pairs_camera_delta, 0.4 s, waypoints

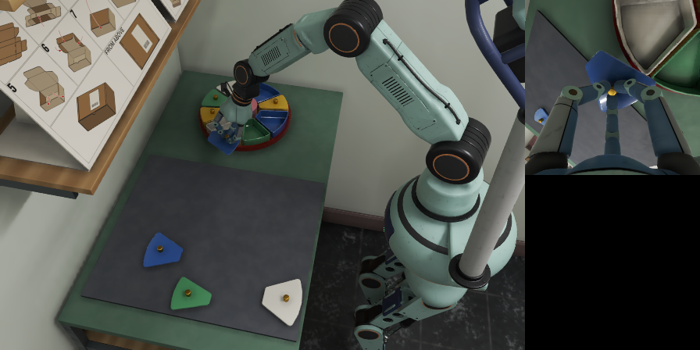R -108 -121 1504, -32 61 73, 95 20 24, 9, tips 0 -12 146, 10 5 146, -13 7 146. Base. Camera 1177, 0 -64 -77

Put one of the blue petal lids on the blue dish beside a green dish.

position x=+108 y=-76 z=+60 rotation rx=-0.1 ry=+3.9 rz=+4.0 grip=-9 thumb thumb_x=+0 thumb_y=+15 thumb_z=-8 index index_x=-16 index_y=-9 index_z=-11 middle middle_x=+19 middle_y=-12 middle_z=-12
